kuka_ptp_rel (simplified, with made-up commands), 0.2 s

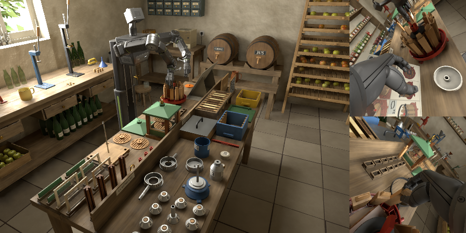R joints 109 3 -134 103 91 -81 166, 454 -80 183, 1 0 -100, 31 -95 1, 11, tips 13 26 104, 21 48 106, 6 49 105, -9 35 47, -18 35 43. L joints 98 73 -123 116 99 -32 -30, 431 245 179, 0 0 -100, -48 88 0, 47, tips 12 -9 105, 20 -68 105, 5 -69 106, -8 -34 56, -18 -33 50. Torso joints 839. Base. Camera 1334 -1715 907, -41 78 -47, 89 46 -2

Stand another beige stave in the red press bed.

R: PTP_REL {A1 0.50, A2 -0.65, A3 -0.62, A4 -0.04, A5 0.79, A6 0.69, A7 0.27}
R: GRIP(0.0)
L: GRIP(47.3)
